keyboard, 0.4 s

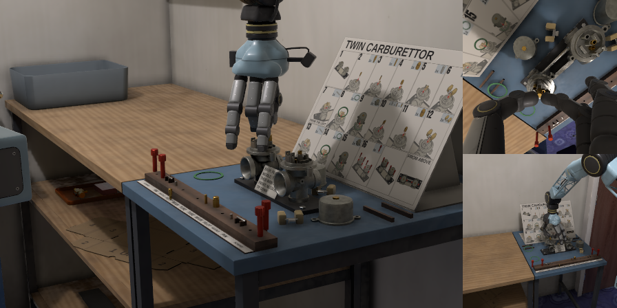R 54 315 1464, 0 100 0, -36 0 -93, 3, tips 0 -14 158, 30 95 177, 0 12 161, -30 94 177. Base. Camera 1232, -1 24 97, 100 3 0

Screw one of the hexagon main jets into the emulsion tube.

> r3 q26 z2 thumb 0 -8 4 middle 0 12 6
